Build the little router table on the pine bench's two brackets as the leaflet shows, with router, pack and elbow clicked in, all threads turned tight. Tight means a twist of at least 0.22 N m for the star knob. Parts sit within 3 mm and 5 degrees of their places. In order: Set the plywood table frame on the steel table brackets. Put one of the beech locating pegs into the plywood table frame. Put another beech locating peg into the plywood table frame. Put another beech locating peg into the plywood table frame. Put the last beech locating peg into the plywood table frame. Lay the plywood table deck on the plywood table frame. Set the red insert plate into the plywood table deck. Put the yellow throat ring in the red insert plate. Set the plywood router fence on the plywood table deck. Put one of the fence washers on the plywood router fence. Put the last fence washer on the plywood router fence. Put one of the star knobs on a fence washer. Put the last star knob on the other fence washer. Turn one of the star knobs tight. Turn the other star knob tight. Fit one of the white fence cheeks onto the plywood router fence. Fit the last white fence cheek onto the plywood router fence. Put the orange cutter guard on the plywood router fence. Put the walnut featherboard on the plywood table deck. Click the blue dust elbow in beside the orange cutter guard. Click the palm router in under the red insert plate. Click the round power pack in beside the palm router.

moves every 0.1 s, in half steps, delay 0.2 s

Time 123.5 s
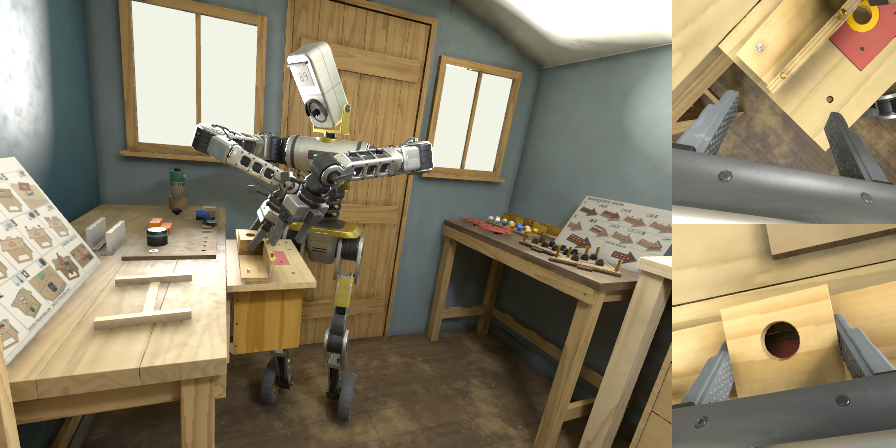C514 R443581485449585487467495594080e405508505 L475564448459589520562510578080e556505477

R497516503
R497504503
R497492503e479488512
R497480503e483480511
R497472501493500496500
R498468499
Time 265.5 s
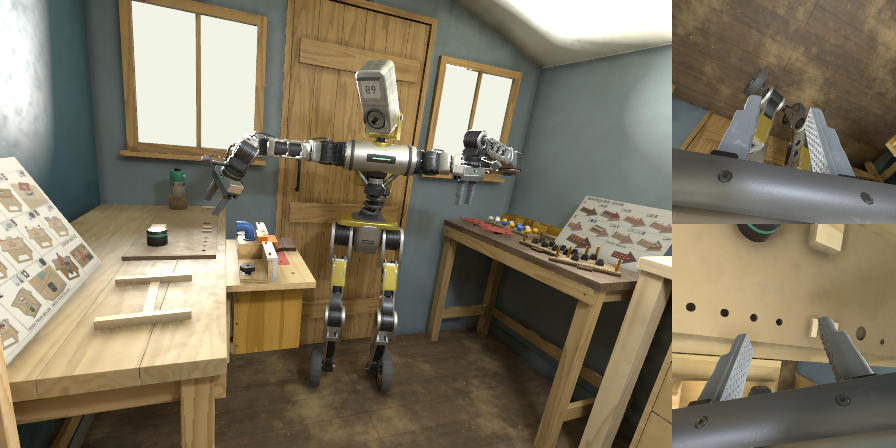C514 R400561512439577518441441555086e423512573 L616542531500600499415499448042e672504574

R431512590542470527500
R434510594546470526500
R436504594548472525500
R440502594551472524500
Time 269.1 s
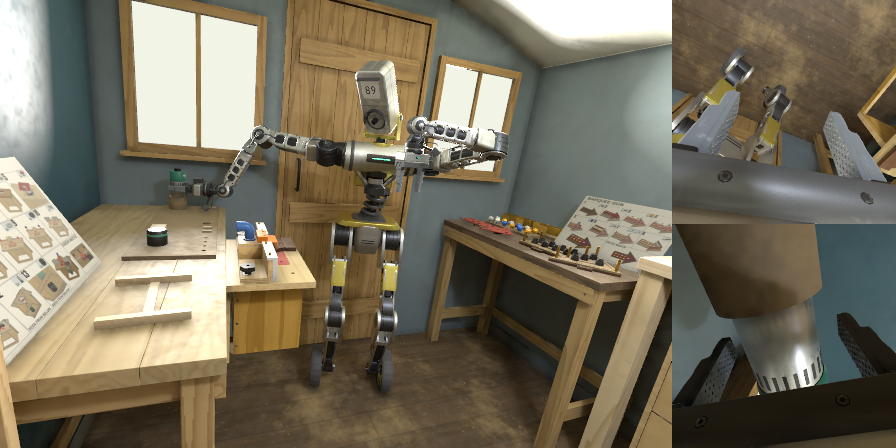C514 R328564606400500495505500400093e421503620 L566536530500600499415500448078e637490540

R500500500500500500460 L500500500
R500500500500500500460
R500500500500500500490
R500496500500500500490
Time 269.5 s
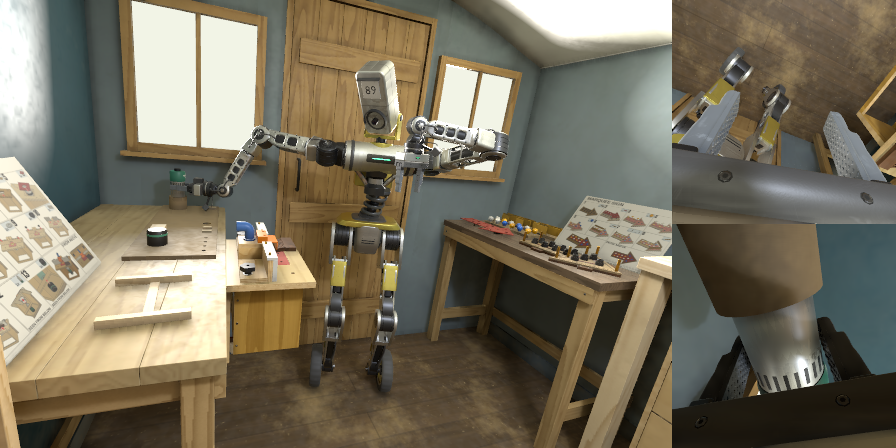C514 R328564606400500495505500400057e421503620 L566536530500600499415499448078e637490540

R500476500500500500490
R500450500
R501428503
R502422501e524458542
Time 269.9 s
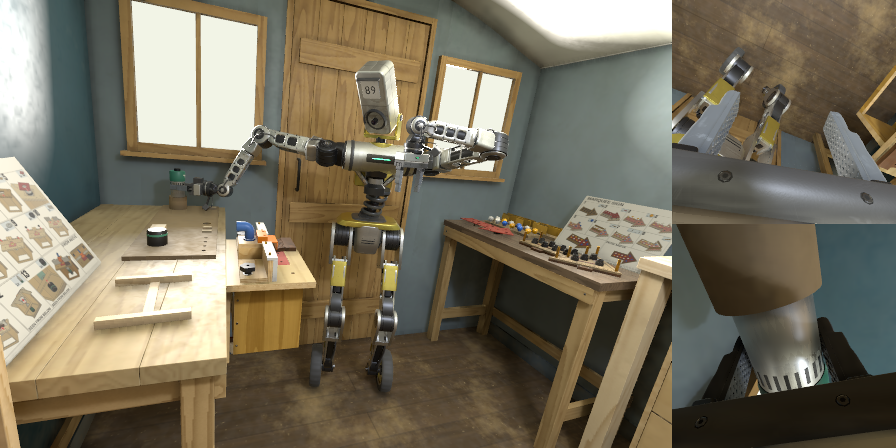C514 R328562606400500495505500400057e422500623 L566536530500600499415499448078e637491540

R502428501499502502500
R510438501499502504500
R541454504
R575468504
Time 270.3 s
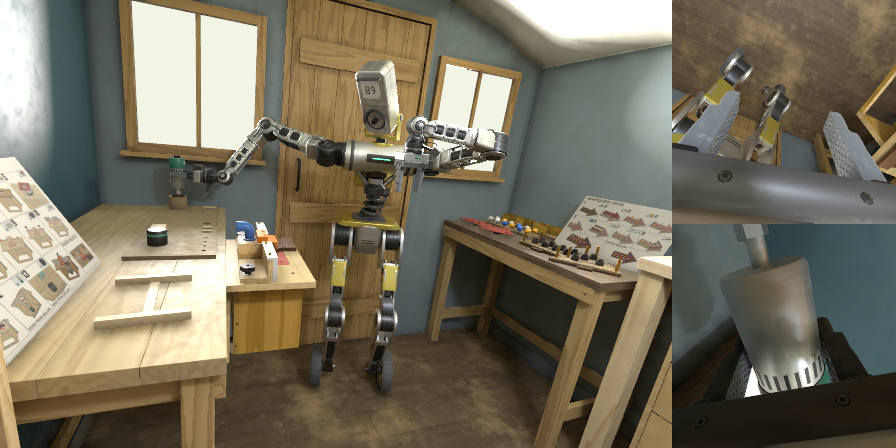C514 R329547606400500496504500400057e427491630 L566536530500600499415499448078e637491540

R589476505
R586480502
R570482499500498500500
R552484497
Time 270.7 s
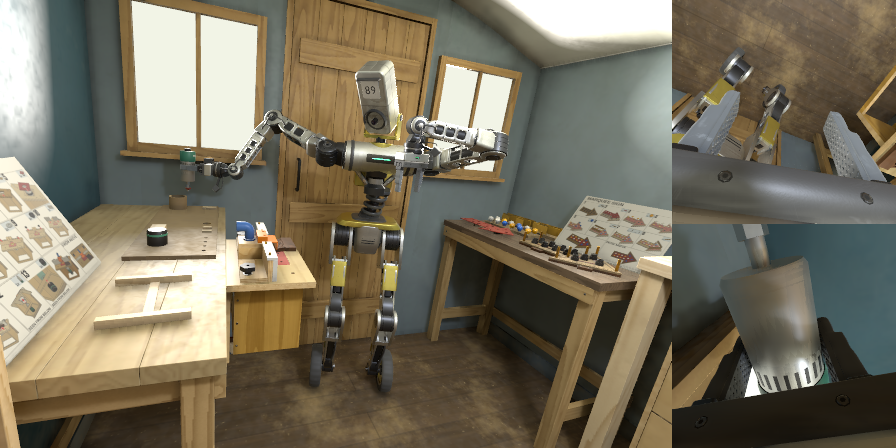C514 R344541607400499496504500400057e434482636 L566536530500600499415499448078e637490540

R528488499e513490513
R509496499500500500500
hold
hold
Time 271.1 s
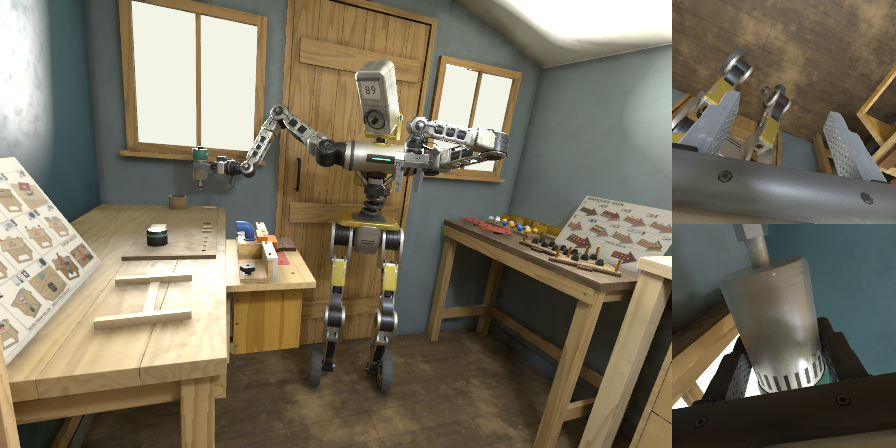C514 R353538606400499495505500400057e437479639 L566536530500600499415499448078e637490540

hold
B503500500
B508500500
B514500501
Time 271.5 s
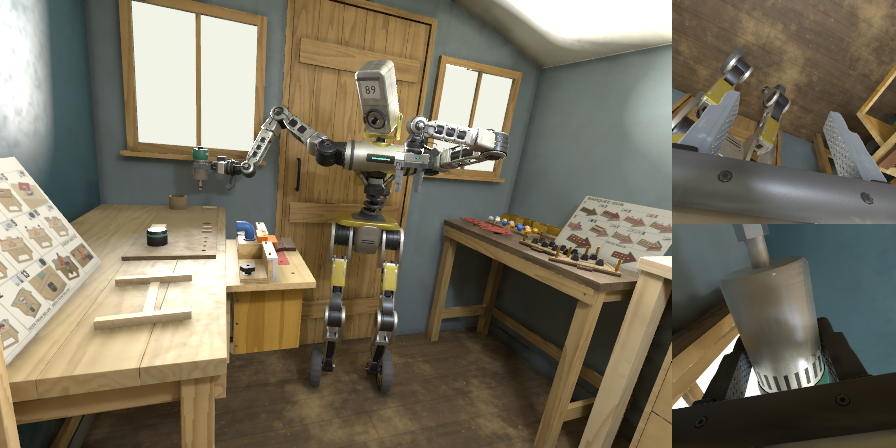C514 R353539606400500495505500400057e437479638 L566536530500600499415499448078e637490540

B520500502
B526500502
B532500502
B537500503
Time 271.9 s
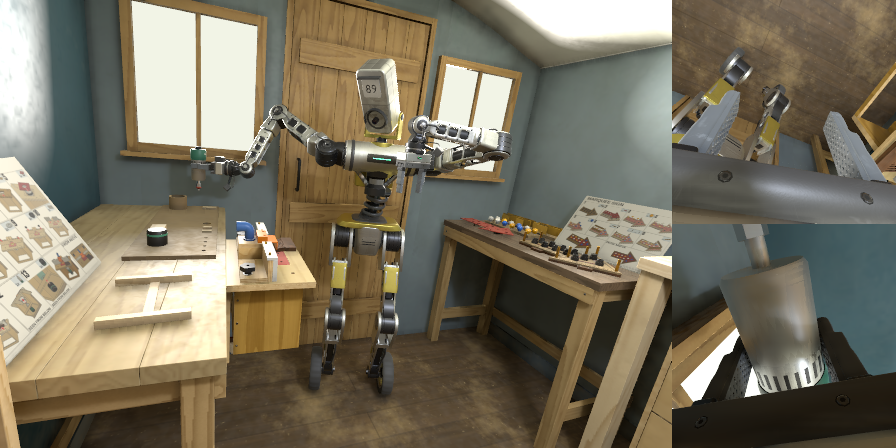C514 R353539597400500494506500400057e437479630 L567536522500600499415499447078e638490532

B542500504
B547500504
B552500504
B556501504
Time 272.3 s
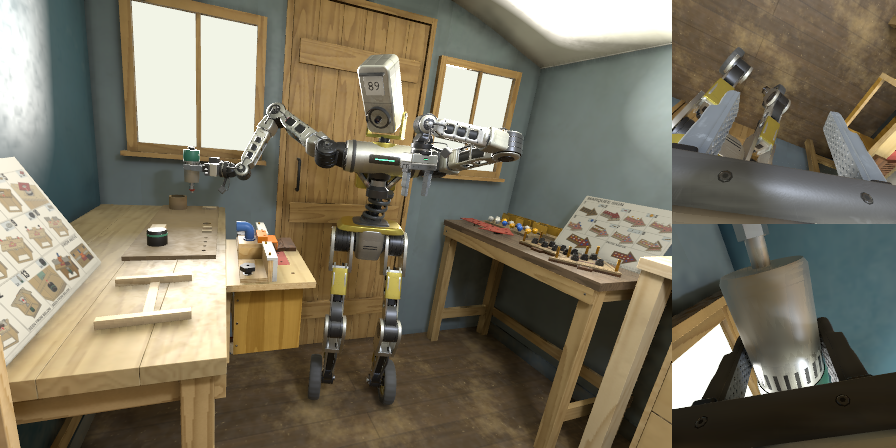C514 R354539577400500493507500400057e437479611 L568536505500600499415499447078e639490515

B559501505
B562500505
B565500505
B568500505
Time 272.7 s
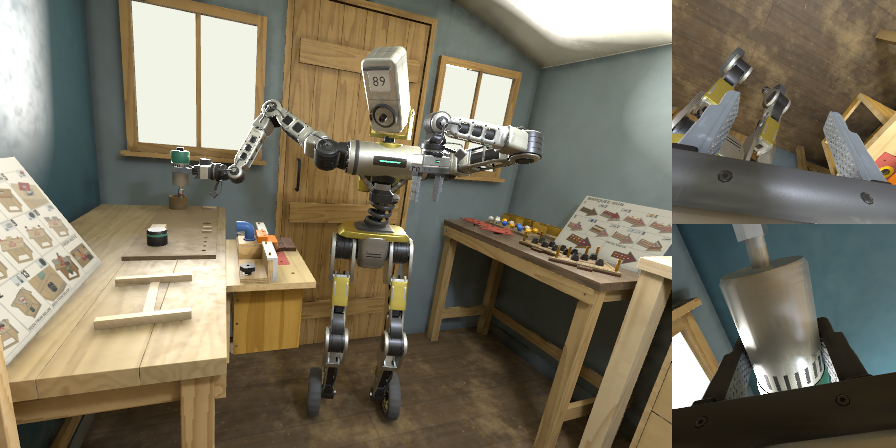C514 R355538549400500492508500400057e438479584 L570536479500600499416499445078e641490491

B570500505
B572500506
B573501506
B574501506
